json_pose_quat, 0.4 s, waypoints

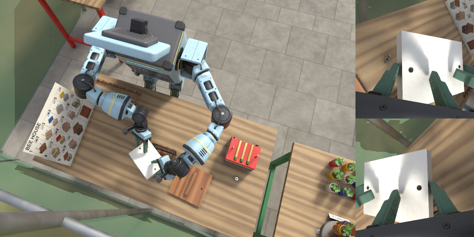R 522 119 232, 60 12 -79, -34 -86 -39, 55. L 596 230 233, 9 -62 -78, -69 -60 40, 55. Base. Camera 730 440 1540, -31 -14 -94, -32 95 -3
{"right": {"position": [0.522, 0.119, 0.232], "rotation": [0.141, -0.917, 0.229, -0.294], "gripper": 0.055}, "left": {"position": [0.596, 0.230, 0.233], "rotation": [0.291, 0.881, -0.338, 0.161], "gripper": 0.055}, "base": [0.000, 0.000, 0.000]}

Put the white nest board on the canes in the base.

{"right": {"position": [0.519, 0.130, 0.235], "rotation": [0.145, -0.913, 0.237, -0.298], "gripper": 0.053}, "left": {"position": [0.592, 0.234, 0.234], "rotation": [0.297, 0.874, -0.352, 0.155], "gripper": 0.054}}
